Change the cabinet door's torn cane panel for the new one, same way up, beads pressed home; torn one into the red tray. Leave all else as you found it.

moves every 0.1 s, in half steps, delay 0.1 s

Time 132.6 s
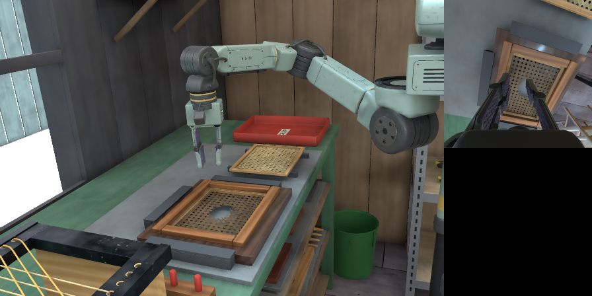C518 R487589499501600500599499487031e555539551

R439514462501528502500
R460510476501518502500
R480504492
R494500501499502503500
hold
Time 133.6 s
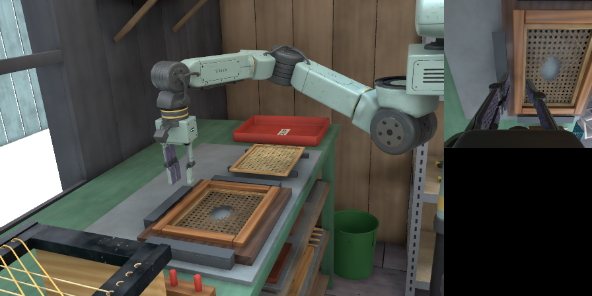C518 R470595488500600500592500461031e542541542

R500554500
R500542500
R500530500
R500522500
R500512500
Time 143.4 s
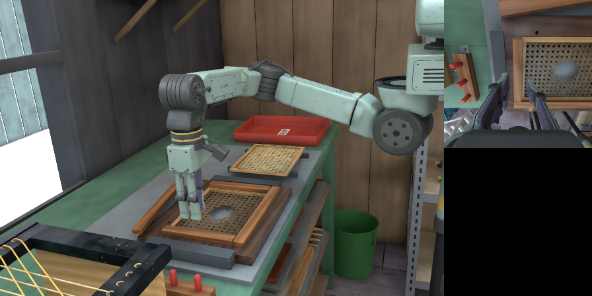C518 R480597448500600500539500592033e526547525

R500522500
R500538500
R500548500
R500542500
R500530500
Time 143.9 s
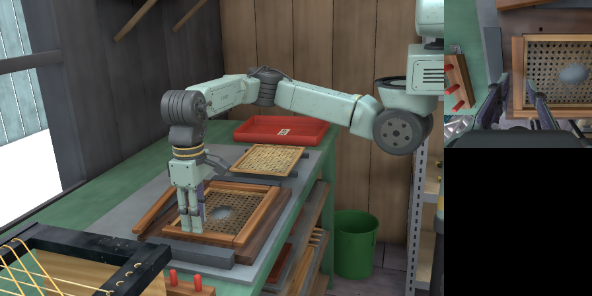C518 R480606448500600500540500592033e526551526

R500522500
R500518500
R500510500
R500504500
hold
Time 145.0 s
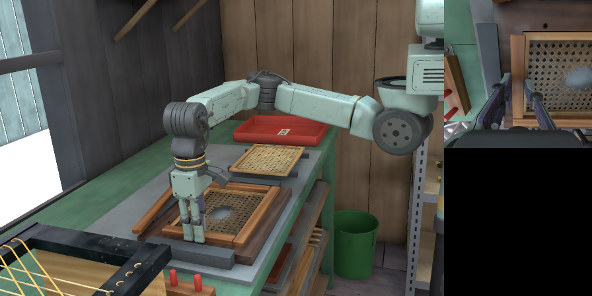C518 R480610448500600500540501592024e525554527

hold
hold
R500496500
R500488500
R500478500
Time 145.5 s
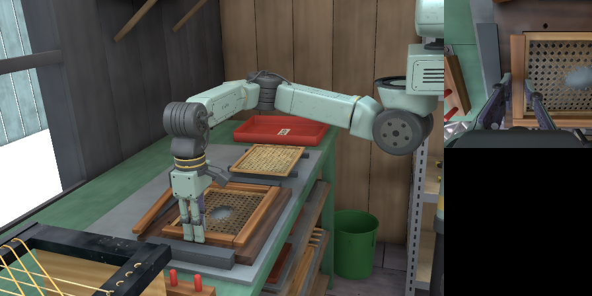C518 R480610448500600500540500592023e525554527

R500468500
R500474500
R500476500
R500480500
hold
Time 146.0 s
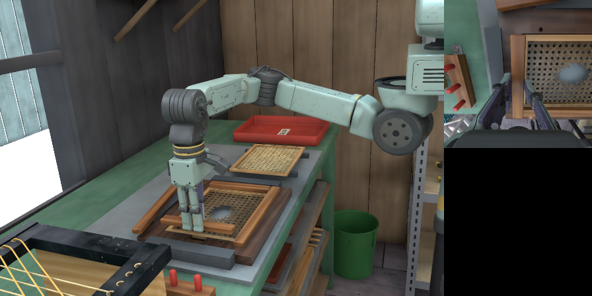C518 R480603448500600499540501592023e526551526

hold
hold
R500500500
R501500497
R504500487500494500500
R510500472502490499500
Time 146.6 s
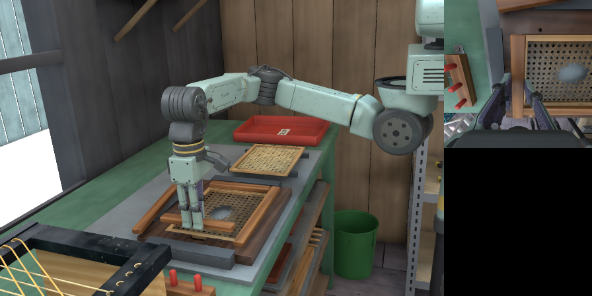C518 R480603448500600500539501592023e526550526

R517500455502484499500
R522500443500480500500
R525500440500480500500
R523502441500480500500
R515512459500486500500
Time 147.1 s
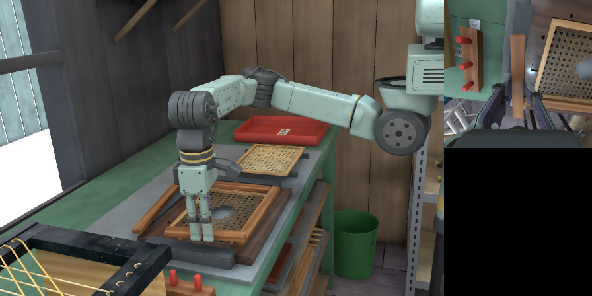C518 R486603434500600501523499597023e522550518

R507524478498492501500
R503528492
R502524499500498500510
R500514500500500500509
R500504500
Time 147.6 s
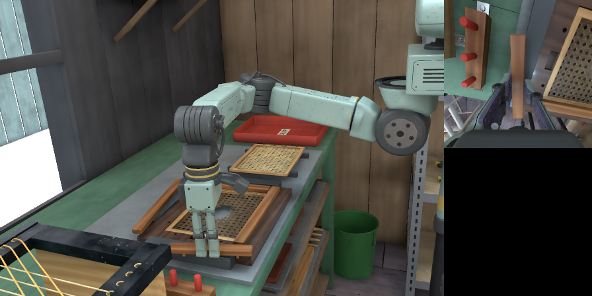C518 R487609430500600500518500598025e519553514

hold
hold
hold
R500484500
R500468504
R506456524500502500500
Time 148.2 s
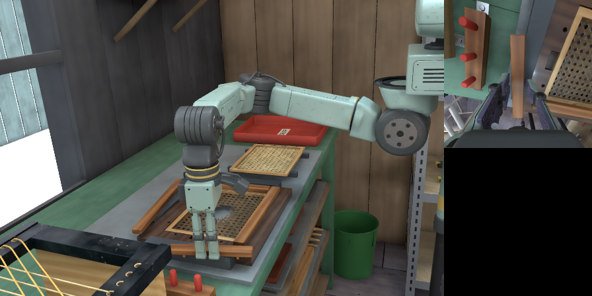C518 R487608430500600500518500598033e519552514

R513454552500504500500
R518470578500506500500
R522486594499508498500
R523496601501510497500
R524498603502508499500
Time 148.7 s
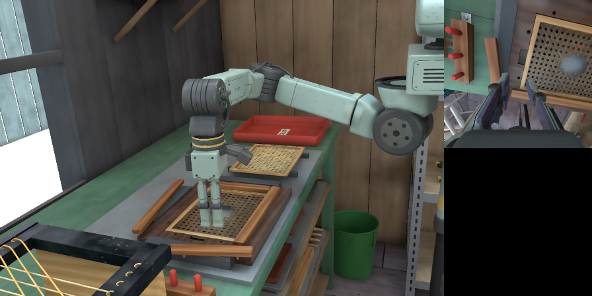C518 R491599446499600500522501597033e528548528

R525496604502508499500
R525496604502508499500
R525496600500508500500
R525498600499510498500
R524496603501510497500
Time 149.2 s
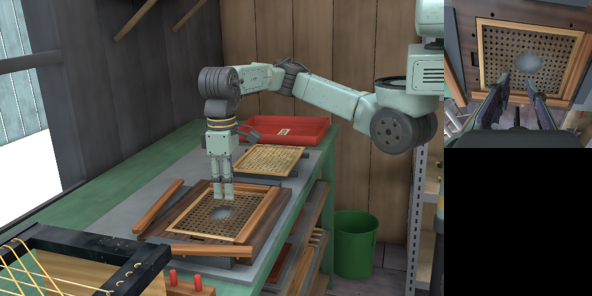C518 R497598471499600500529500596033e546550549

R523496601502508499500e585490546
R523498596502508499500e590474539
R522496590502508499500
R517498572502506499500
R511500546
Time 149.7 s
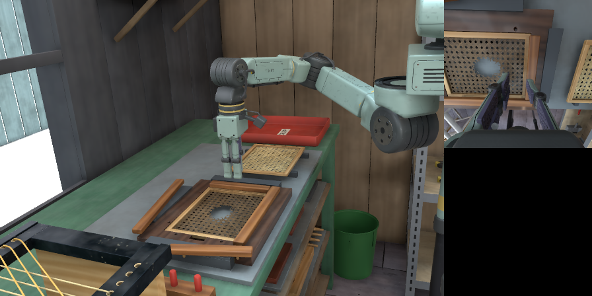C518 R504597501500600500538500593033e569549562

R505500522500502500500
R500498504
hold
hold
R500512500
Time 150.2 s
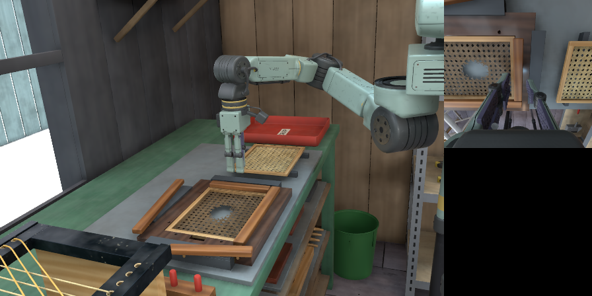C518 R505596507500600500539500592033e574550564

R500524500
R500538500
R500546500
R500542500
R500532500
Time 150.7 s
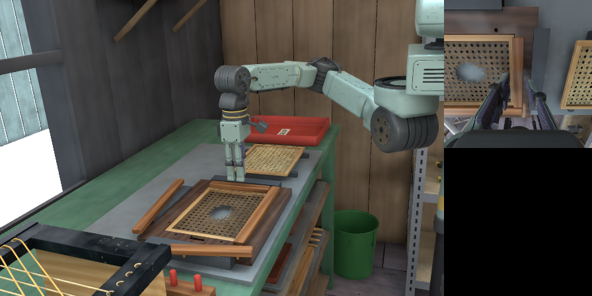C518 R505604507500600500539500592033e574554565

R500524500502500499500
R500518500
R500510500
hold
R500500500
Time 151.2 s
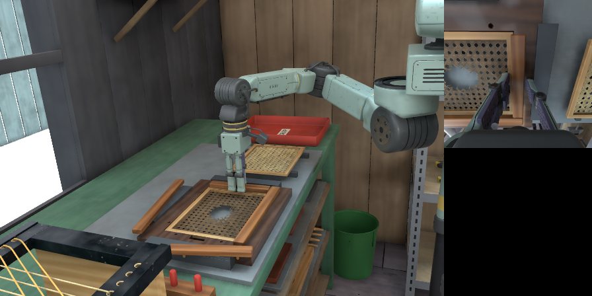C518 R505610507500600501539499592033e574557565

R500500500500500500468
hold
hold
hold
hold
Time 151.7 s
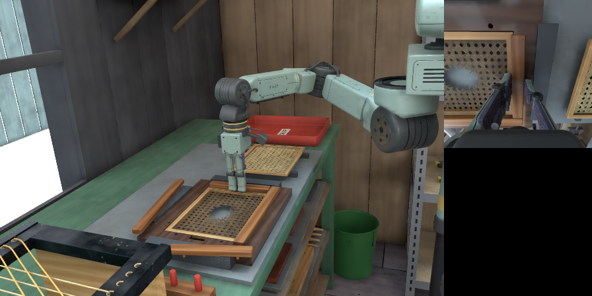C518 R505610507500600501539499592024e574557565

hold
hold
hold
R500496500
R500490500
R500480500
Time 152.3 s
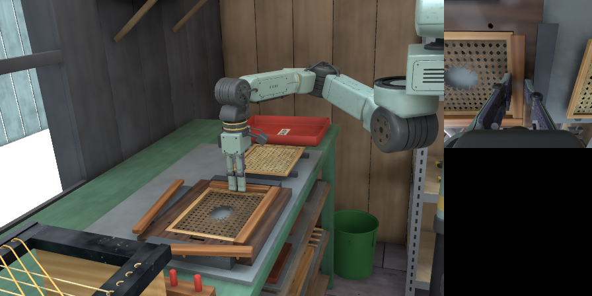C518 R505610507500600501539499592023e574557565

R500468500
R500470500
R500474500
R500482500
R500490500
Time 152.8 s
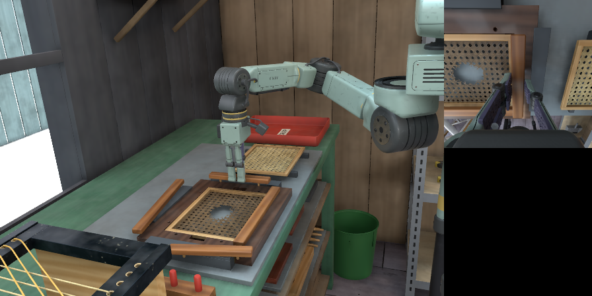C518 R505603507500600501539499592023e574554565

hold
hold
hold
R513502504500504500500
R529502512498510501500
R546500519498516501500
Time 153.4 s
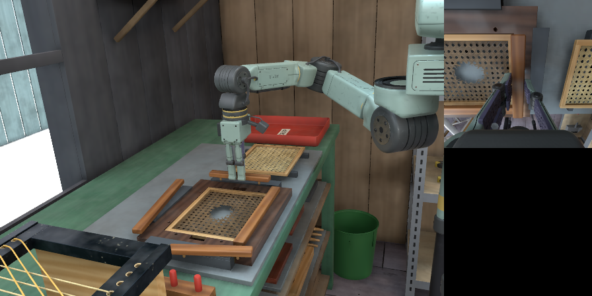C518 R506603507500600501540499591023e575553565

R557500522499520498500
R559500523499522498500
R557504522500520500500
R540514516500514500500
R520524508499508498500
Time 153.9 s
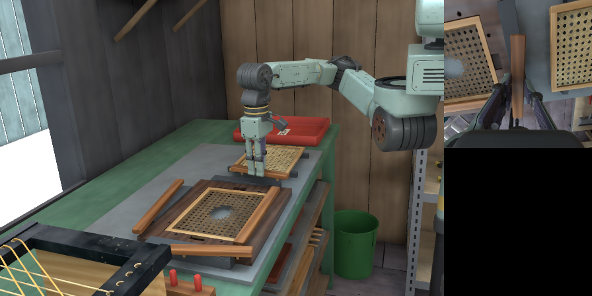C518 R521603513499600500556500583023e592554568

R508528503
R503526501500500500510
R500514500501500502509
hold
hold
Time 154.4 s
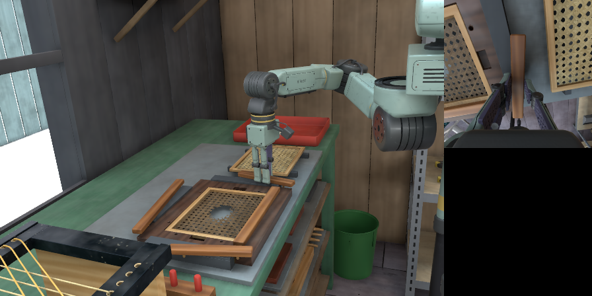C518 R524609514500600500559500581027e595557569

hold
hold
R499484498
R494470497500498500485
R472464485500490500500
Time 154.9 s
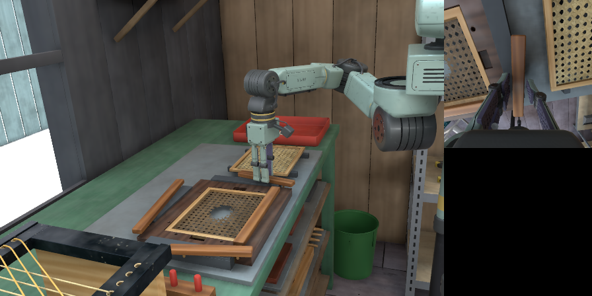C518 R523607514499600500559501581033e595556569

R447464471499482498500
R429476463501476497500
R425490460500476500500
R441496470501482502500
R463498481501488502500
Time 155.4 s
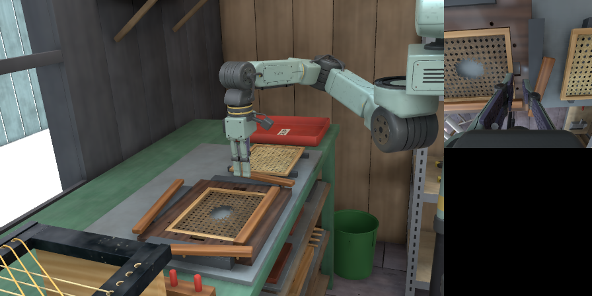C518 R508600506501600500543500590018e577552565

R481500490
hold
R500500500500498500500
hold
hold
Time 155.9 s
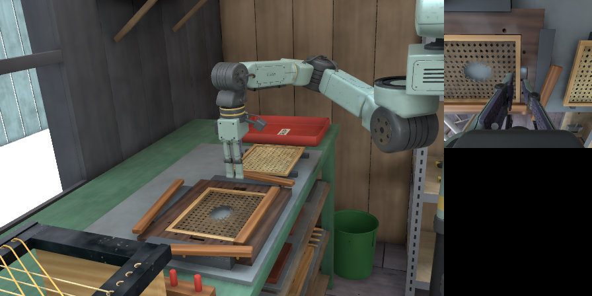C518 R504600504500600500539500592018e571552563

R498512501
R498526501
R500540500
R500544500498502501500
R500536500
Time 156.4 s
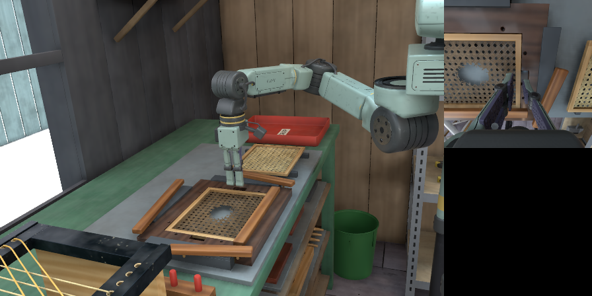C518 R504607504500600500539500592018e571554564

R500524500
R500520500
R501516502
R501510502
hold
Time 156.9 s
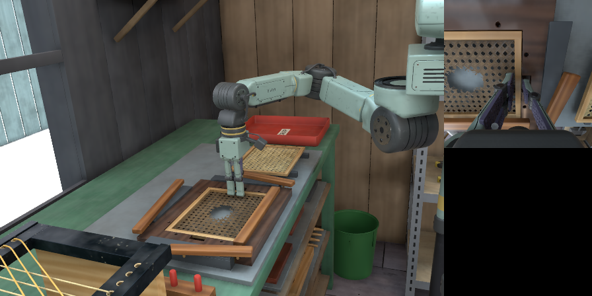C518 R504613504500600499540501592018e571558564

hold
R500502500500500500483
hold
hold
hold
hold
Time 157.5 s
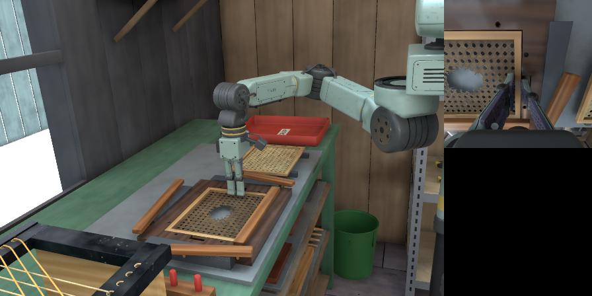C518 R504613504500600499540501592012e571558565

hold
hold
hold
R500498500502500504500
R500494500505500509500
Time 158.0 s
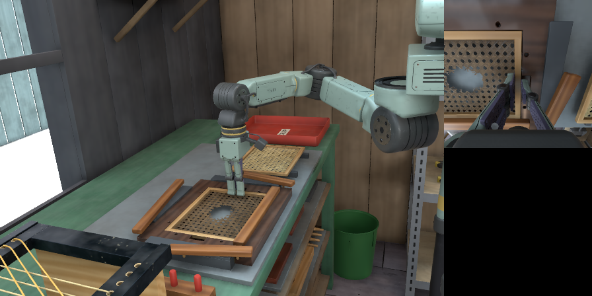C518 R504613504500600499540501592011e571558565

R500492500506500511500
R500492500505500509500
R496496502503500505500
R493498504
R491500505
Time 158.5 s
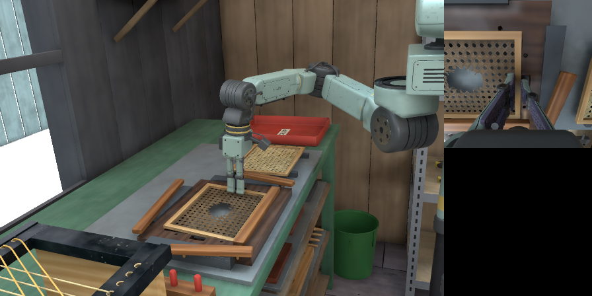C518 R504611504493600503540500592011e573557565

R490498503
R492496502
R496490502
R498480501499500498500
R496472502497500495500
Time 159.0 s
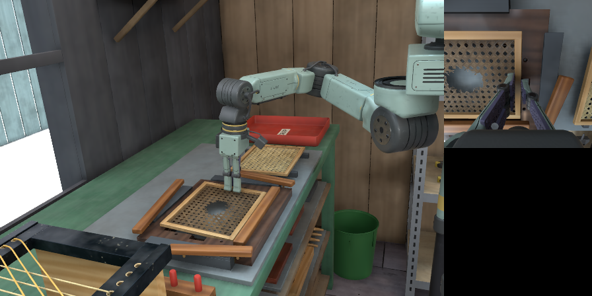C518 R502610505493600503540500592011e572556565

R496466500495500491500
R498464501494500489500
R500476500496500493500
hold
hold
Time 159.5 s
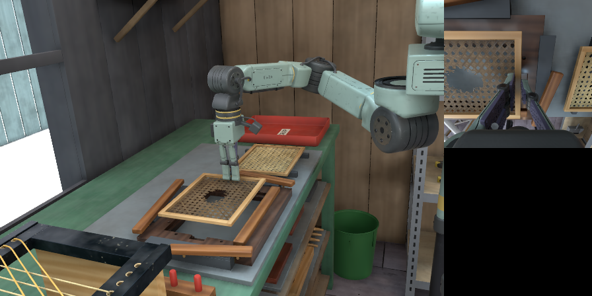C518 R501602505500600500539500592011e570553563

hold
R506494512
R517488529
R532482553498508501500
R546482575500518500500
R553488585499524498500
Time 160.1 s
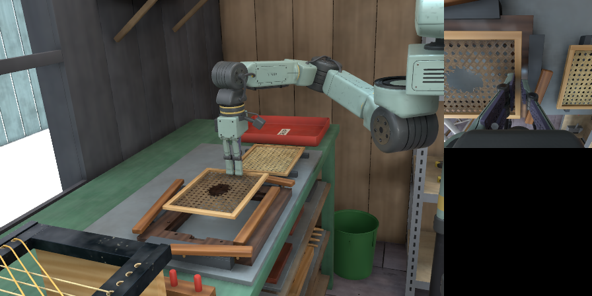C518 R505600512499600500542500591011e577553565

R556494590499528498500
R557496592500532500500e599498507
R557496592500532500500e603466494
R556496590502532499500e596466489
R555496589500532500500e582490489
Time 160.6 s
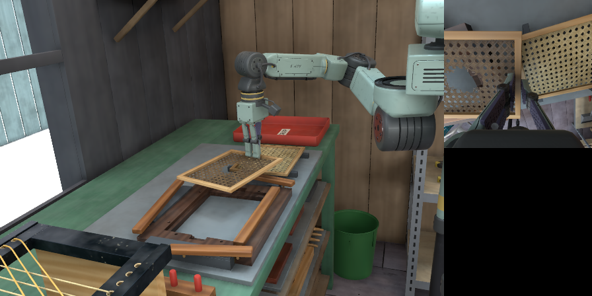C518 R520598536500600499564501577011e604551568

R555498593500532500500
R556498590500530500500
R556496590502530499500
R555496589502532499500
R557496592500532500500
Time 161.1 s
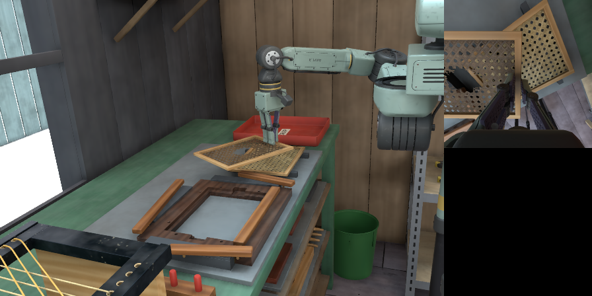C518 R535597561499600499584501555011e624551565

R556496590500532500500
R557496592500532500500
R554496591502532499500
R554498591502530499500
R556496590502530499500
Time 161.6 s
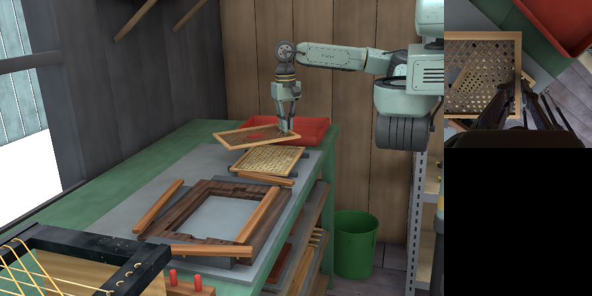C518 R550596586500600499596501527011e636552561

R555496589500532500500
R556496590500532500500
R553498590502530499500
R554496591502532499500
R551496586503530501500
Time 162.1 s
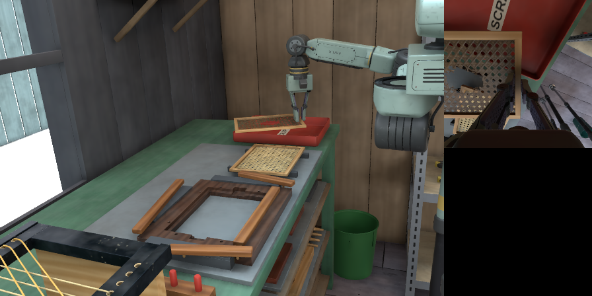C518 R566595611500600499600500497011e638552560

R550496584503528501500
R539496566502522499500
R523498540502514499500
R507498519
R501498506
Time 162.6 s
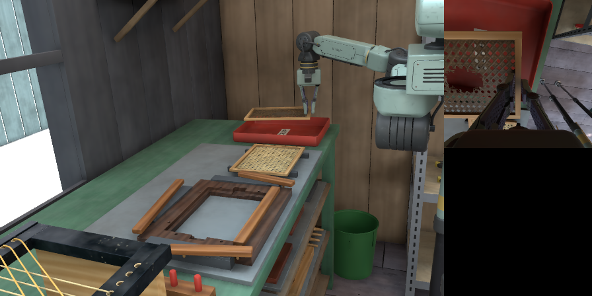C518 R577595629500600498597500475011e633552562

hold
hold
R505510509501500502500
R512524523
R521542536
